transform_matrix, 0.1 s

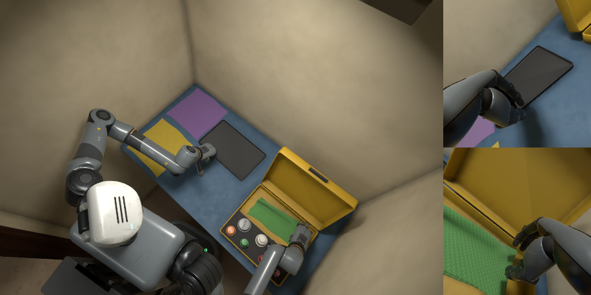R 391 -476 68, 21 -3 -98, 96 -16 21, 40, tips 17 19 123, 26 75 125, 6 76 124, -13 40 66. L 487 26 104, 1 5 -100, -95 31 0, 5, tips 17 -36 124, 24 -58 125, 6 -57 124, -13 -40 67. Camera 102 -263 1261, 37 21 -91, 50 -87 0
right matrix: 0.163 0.963 0.213 0.391 0.987 -0.161 -0.028 -0.476 0.007 0.214 -0.977 0.068; gripper: 0.040; thumb: 0.017 0.019 0.123; index: 0.026 0.075 0.125; middle: 0.006 0.076 0.124; ring: -0.013 0.040 0.066
left matrix: -0.306 -0.952 0.014 0.487 -0.951 0.307 0.046 0.026 -0.048 0.001 -0.999 0.104; gripper: 0.005; thumb: 0.017 -0.036 0.124; index: 0.024 -0.058 0.125; middle: 0.006 -0.057 0.124; ring: -0.013 -0.040 0.067

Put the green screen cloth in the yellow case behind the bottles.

right matrix: 0.172 0.970 0.170 0.397 0.985 -0.170 -0.026 -0.452 0.004 0.172 -0.985 0.076; gripper: 0.044; thumb: 0.017 0.016 0.124; index: 0.026 0.077 0.125; middle: 0.006 0.077 0.124; ring: -0.013 0.040 0.067
left matrix: -0.308 -0.951 0.015 0.487 -0.950 0.308 0.045 0.026 -0.047 0.000 -0.999 0.104
